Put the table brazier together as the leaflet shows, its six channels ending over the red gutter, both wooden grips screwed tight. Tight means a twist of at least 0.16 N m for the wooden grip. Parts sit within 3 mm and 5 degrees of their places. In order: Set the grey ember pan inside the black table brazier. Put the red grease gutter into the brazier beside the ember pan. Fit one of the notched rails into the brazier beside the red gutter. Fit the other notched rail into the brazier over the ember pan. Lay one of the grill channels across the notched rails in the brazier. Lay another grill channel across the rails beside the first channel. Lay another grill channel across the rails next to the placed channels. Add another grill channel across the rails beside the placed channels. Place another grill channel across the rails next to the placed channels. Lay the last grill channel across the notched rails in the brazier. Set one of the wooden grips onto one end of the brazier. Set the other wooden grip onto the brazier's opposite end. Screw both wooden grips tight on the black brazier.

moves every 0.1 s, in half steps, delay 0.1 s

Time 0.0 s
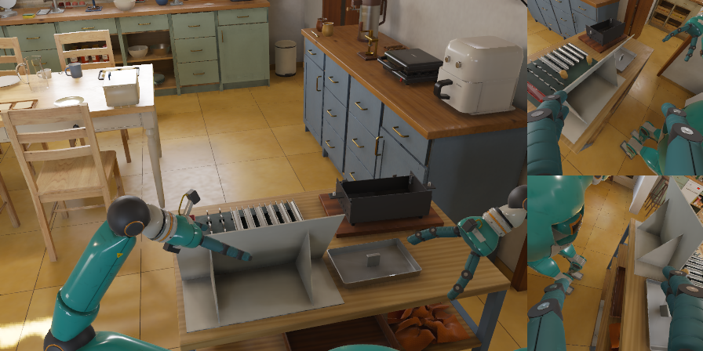C530 R590678450425566493463468587126t500425646i512574647m488574647e672690415 L473652443560564548570488429126t500575645i512426647m488426647e402679403

hold
R500494500 L500494500
R499480498e498484501 L501482497e503484505
R501464497502500499500e497470499 L500464496503500501500e503470505
R501450497e495458499 L500450496e503456501
R501446497503500501500e495452499 L500446496502500499500e502450496
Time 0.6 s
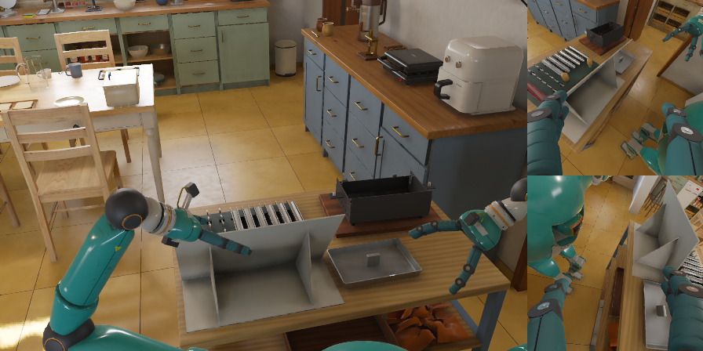C530 R590671450425566493463467587126t500425646i512574647m488574647e671686415 L473646443559564549570489429126t500575645i512426647m488426647e403675403

R499454498e495458496 L501454497e501458495
R499462498e496462493 L501462497e501464495
R500458500e494456494 L501458497e500458493
R500458500e493458492 L499460498e501458490
R499460498e494458490 L500460500e501460490
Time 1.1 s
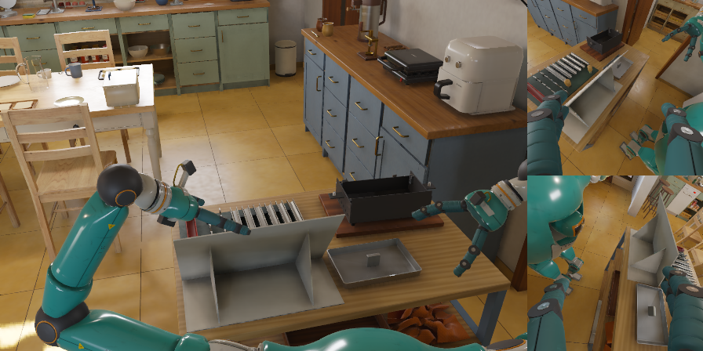C530 R590657449425566494463466587126t500425646i512574647m488574647e669672414 L473633442560563549570489429126t500575645i512426647m488426647e403661401

R500462500e493460488 L500462500e500460488
R501466502e490464490 L501466502e501462486
R502476503e488468486 L501474506e503468485
R501496506497500499500e490482487 L500492512498500501500e504484491
R500508507496500500500e493498495 L499506510496500500500
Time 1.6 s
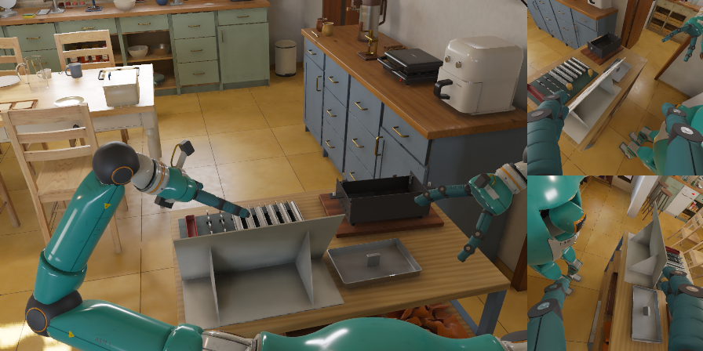C530 R590650449425566494463466587126t500425646i512574647m488574647e667663410 L473625442560564549570489429126t500575645i512426647m488426647e404652398

hold
hold
L501494497
hold
hold
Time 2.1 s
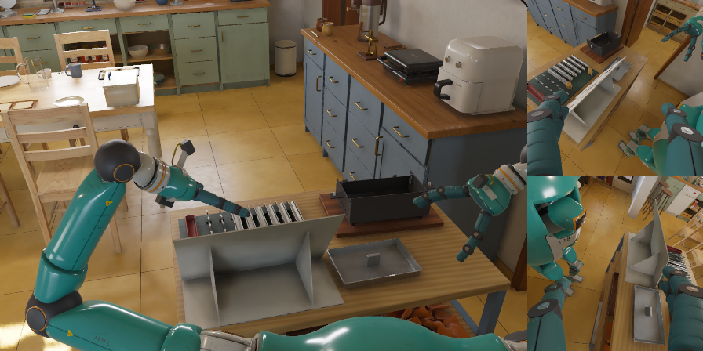C530 R590651450425566493463468587126t500425646i512574647m488574647e666664411 L473626443560565548570487430126t500575645i512426647m488426647e404652398

B499502499
B499504498
B499507497
B498509496
B497511495
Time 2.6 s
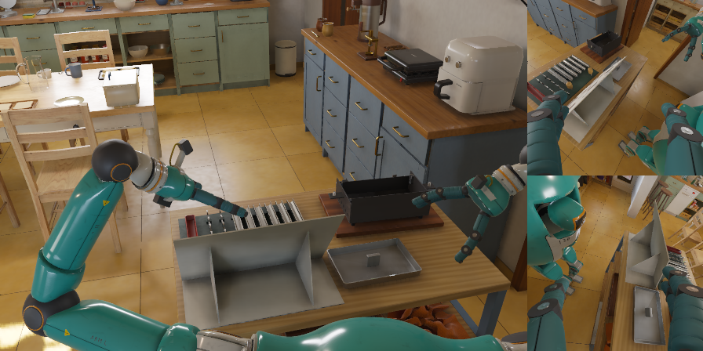C530 R588651449425565493464468587126t500425646i512574647m488574647e665664410 L472626443560565547569487429126t500575645i512426647m488426647e402652398

B496513495
B496515494
B496517492
B495518491
B495520491
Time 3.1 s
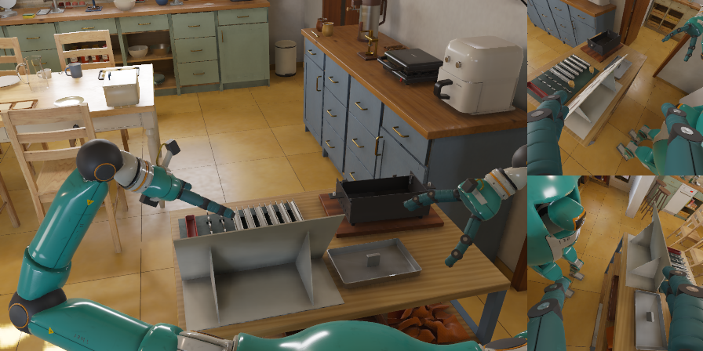C530 R582651446425566495466468588126t500425646i512574647m488574647e659664405 L466626443561564546568487427126t500575645i512426647m488426647e396652400

B495523490
B494525489
B493526488
B493528488
B493529487
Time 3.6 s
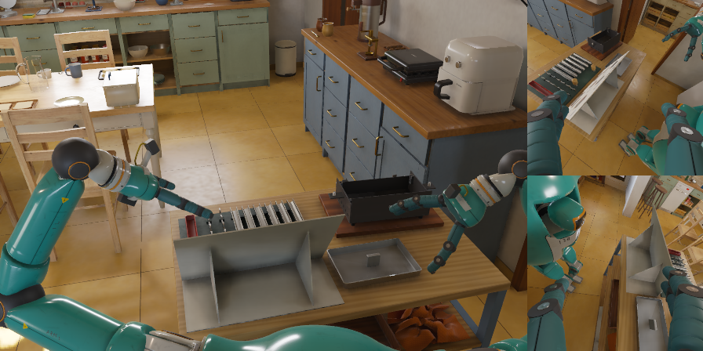C530 R571651441424566499470468590126t500425646i512574647m488574647e645664396 L455626444563564543564487424126t500575645i512426647m488426647e382652403

B492530486
B492532485
B492534485
B491535485
B491536484
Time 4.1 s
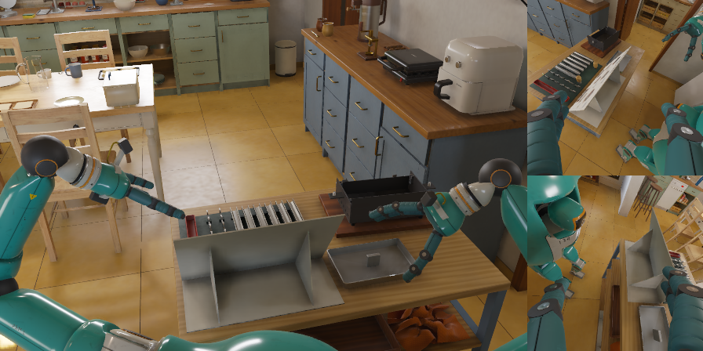C530 R559651436424565502475468591126t500425646i512574647m488574647e632663388 L443626444565564540560487421126t500575645i512426647m488426647e370652408

B491537484
B491538483
B491538483
B490539482
B490539482
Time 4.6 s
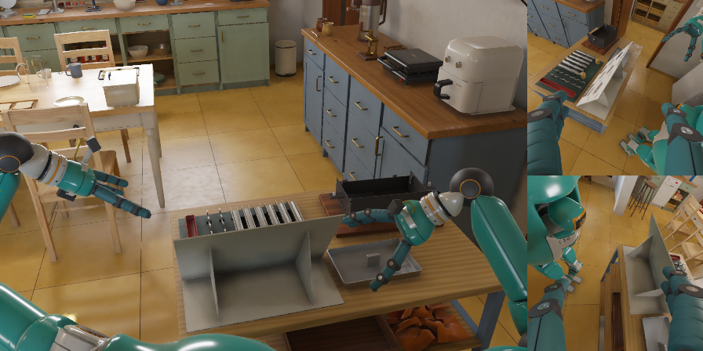C530 R543651431425566507481468593126t500425646i512574647m488574647e613663379 L428626447568564535555487418126t500575645i512426647m488426647e353652414

B490540482
B490540482
B490540482
B490540483
B490541482
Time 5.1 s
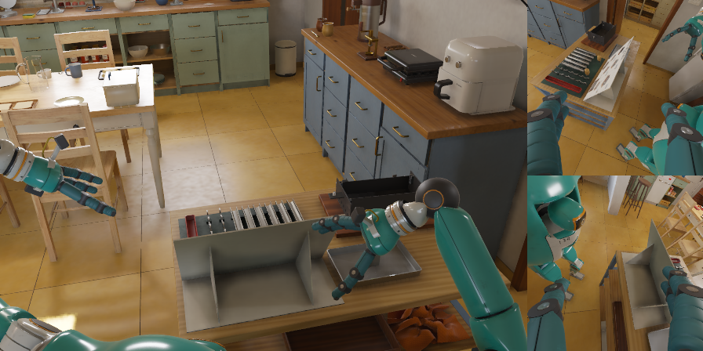C530 R526651426425566512487468594126t500425646i512574647m488574647e592663369 L412626450570564531549487414126t500575645i512426647m488426647e335652423

B491540482
B491540482
B490540482
B490539483
B491538483
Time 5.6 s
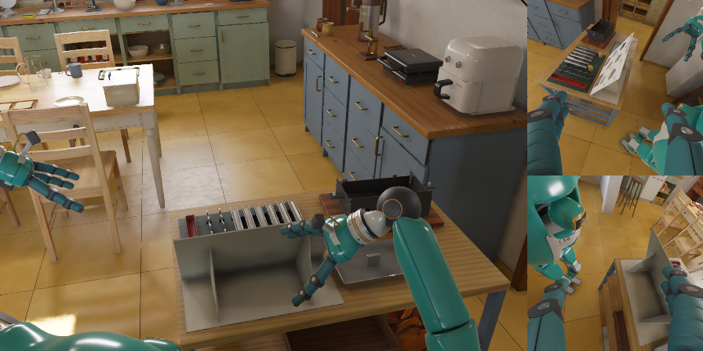C530 R507651423427566518494468594126t500425646i512574647m488574647e566663360 L394626455572564525543487410126t500575645i512426647m488426647e314652434

B491537483
B491537483
B491536484
B491534485
B492533486
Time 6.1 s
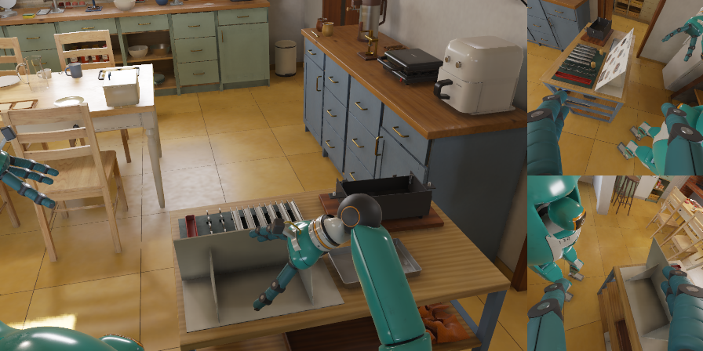C530 R492651421428566522499468595126t500425646i512574647m488574647e550663356 L382626459573564521538487408126t500575645i512426647m488426647e302652443

B492532486
B492531486
B493529487
B493527488
B493526488
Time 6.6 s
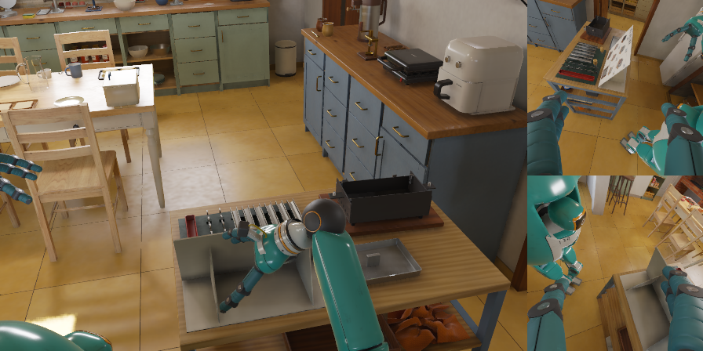C530 R477651420429566526505468594126t500425646i512574647m488574647e529663351 L369626464575564517532487406126t500575645i512426647m488426647e287652453

B494525489
B495523490
B495520491
B495518491
B496516492
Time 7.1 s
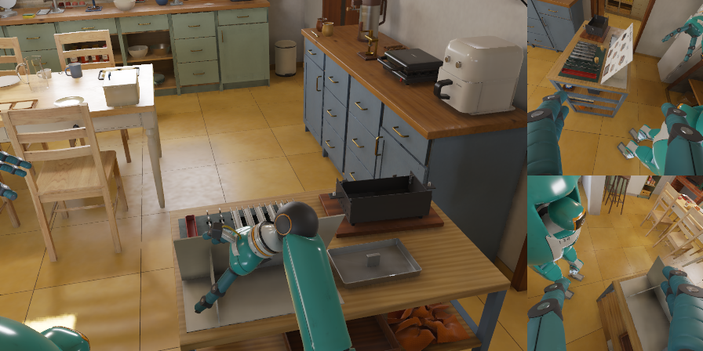C530 R468651420430566528508468594126t500425646i512574647m488574647e519663349 L362626468575564514529487405126t500575645i512426647m488426647e280652459

B496515494
B497513495
B497511495
B498508496
B498506497
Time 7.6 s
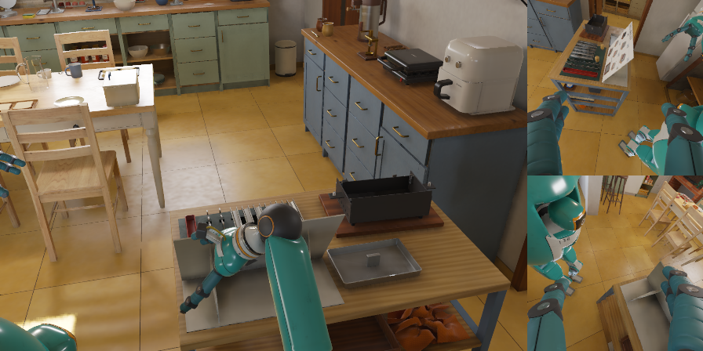C530 R462651420431566530510468594126t500425646i512574647m488574647e510663348 L357626471575564513527487404126t500575645i512426647m488426647e274652464

hold
B500502499
hold
hold
B500502499
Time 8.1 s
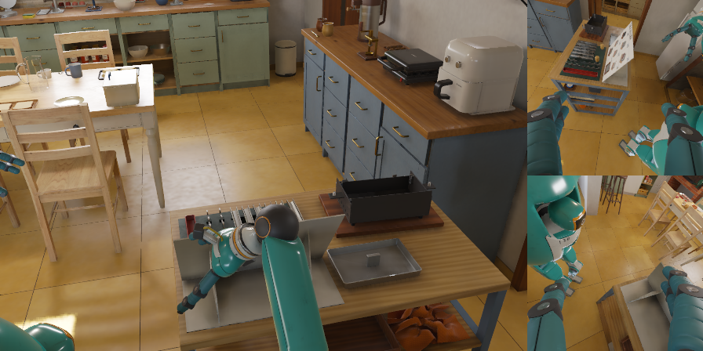C530 R461651420431566530511468594126t500425646i512574647m488574647e509663348 L356626471575564512526487404126t500575645i512426647m488426647e273652465

B500504498
B501505497
B501506496
B501507495
B501507495
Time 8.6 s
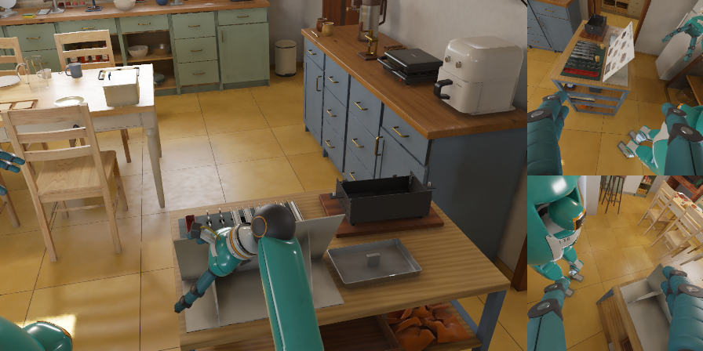C530 R460651420431566531512468594126t500425646i512574647m488574647e506663348 L355626473576564511525487404126t500575645i512426647m488426647e272652468

B501508494
B502510493
B502511493
B502512492
B502513491
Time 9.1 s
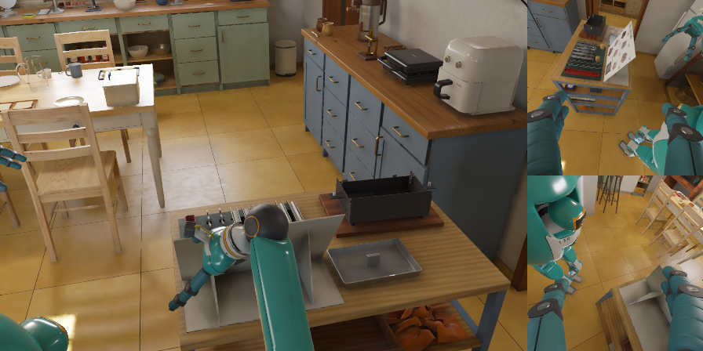C530 R457651422432566533514468594126t500425646i512574647m488574647e502663348 L354626477576564509523487403126t500575645i512426647m488426647e271652474

B502513491
B502514490
B503516489
B503517489
B503518488
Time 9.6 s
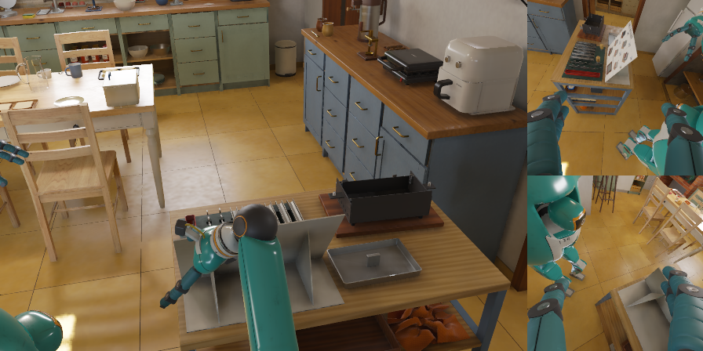C530 R453651423433565535518467593126t500425646i512574647m488574647e496663348 L353626482576564507519488403126t500575645i512426647m488426647e270652482

B503518487
B503519487
B503520487
B504522486
B504522485
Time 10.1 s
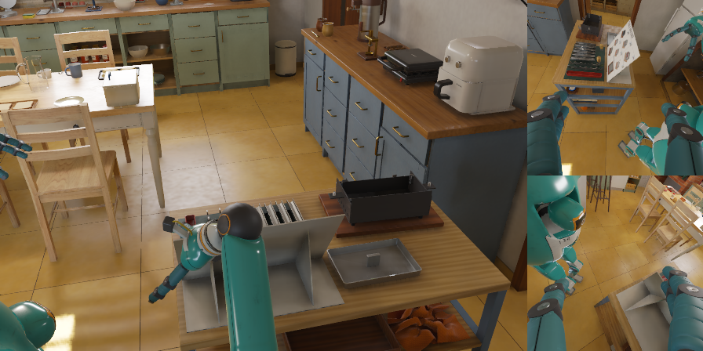C530 R448651427435566539523467592126t500425646i512574647m488574647e486663350 L350626491576564503514488402126t500575645i512426647m488426647e267652496

B504523484
B504524483
B504525483
B504526483
B505527482
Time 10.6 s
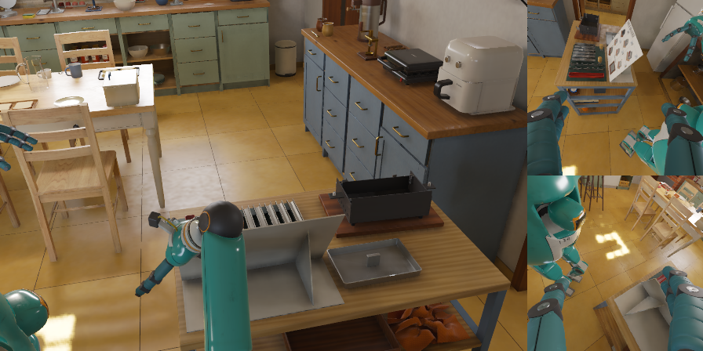C530 R442651430438566543528468590126t500425646i512574647m488574647e477663351 L348626500576564498508487401126t500575645i512426647m488426647e266652508

B505527481
B505528481
B505529480
B505529480
B505530479
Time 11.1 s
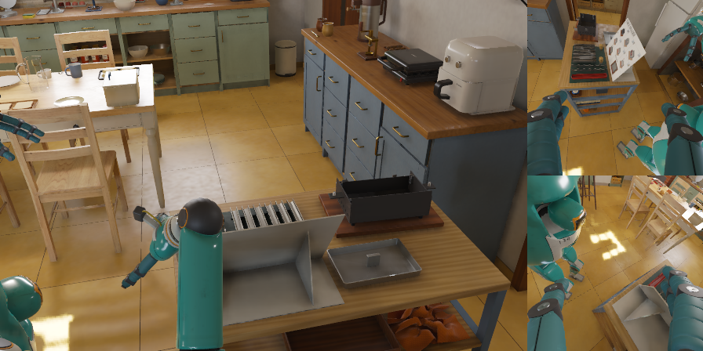C530 R434651436441566548535468588126t500425646i512574647m488574647e461663355 L346626513576564492500487401126t500575645i512426647m488426647e265652530

B506531479
B506532478
B506533478
B506533478
B506533477
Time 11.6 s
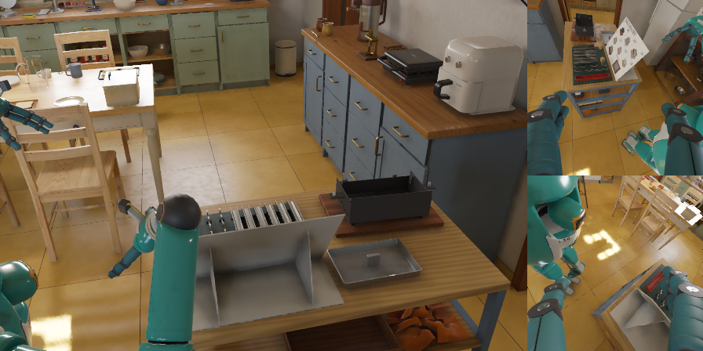C530 R427651443446566552542468585126t500425646i512574647m488574647e447663359 L346626527575564486492487401126t500575645i512426647m488426647e266652550

B506534477
B506535476
B506535476
B506536476
B506536476
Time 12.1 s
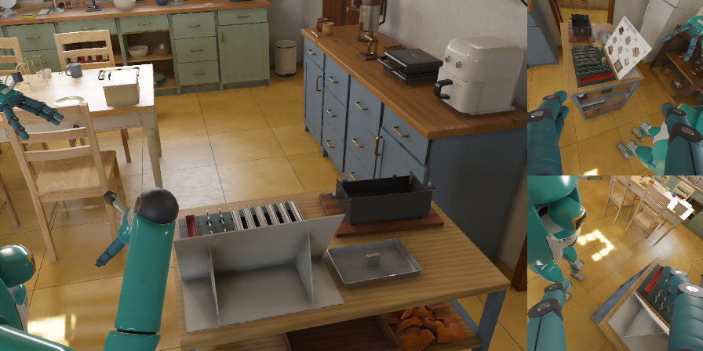C530 R420651450450566557549468581126t500425646i512574647m488574647e435663364 L346626541574564480484487402126t500575645i512426647m488426647e268652568

B507536475
B507537474
B507538474
B507538474
B507539474
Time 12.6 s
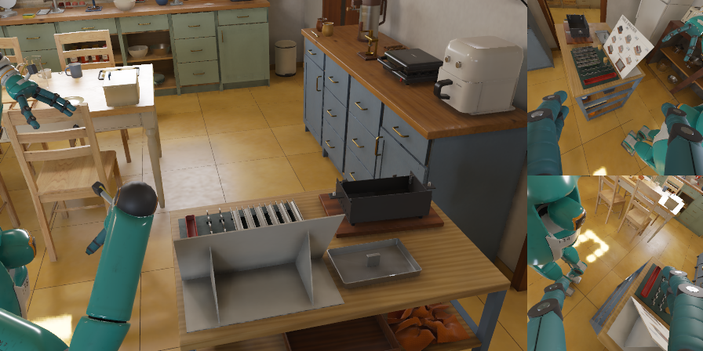C530 R413651459456566561557468576126t500425646i512574647m488574647e420663372 L349626557571564473474487404126t500575645i512426647m488426647e274652591

B507539474
B507539473
B507539473
B507540473
B507540473
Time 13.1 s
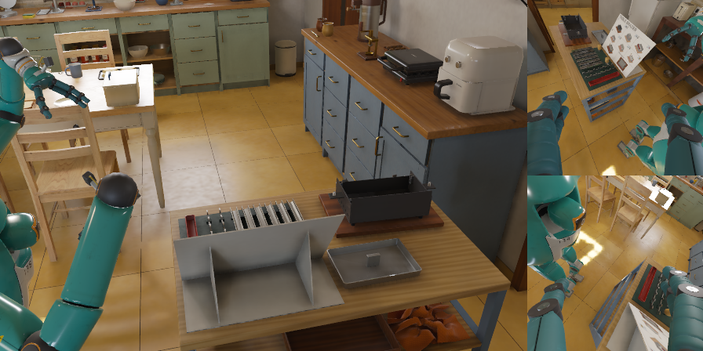C530 R407651470462566565564468570126t500425646i512574647m488574647e404663382 L352626573568564465465487407126t500575645i512426647m488426647e281652615

B507540472
B508541472
B508541472
B507541472
B507541472
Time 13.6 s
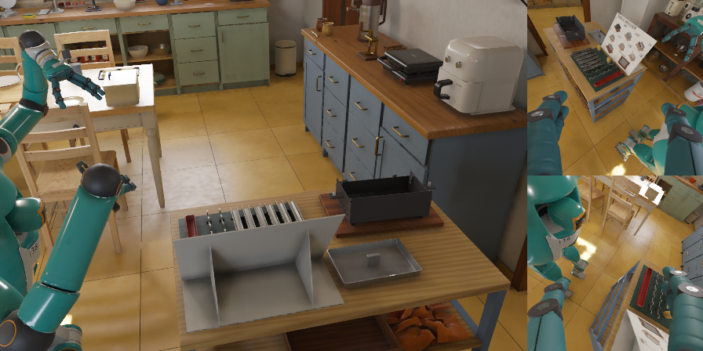C530 R401651481469566569571468562126t500425646i512574647m488574647e389663395 L358626590564564458455487412126t500575645i512426647m488426647e292652639

B507541472
B508541472
B508541472
B508541472
B507541472
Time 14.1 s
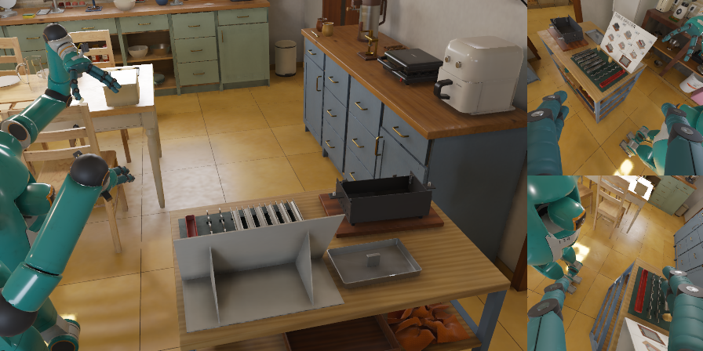C530 R397651493477566572577468554126t500425646i512574647m488574647e376663408 L366626606559564452446487417126t500575645i512426647m488426647e305652662

B507541472
B507541472
B508541472
B508541472
B508541472
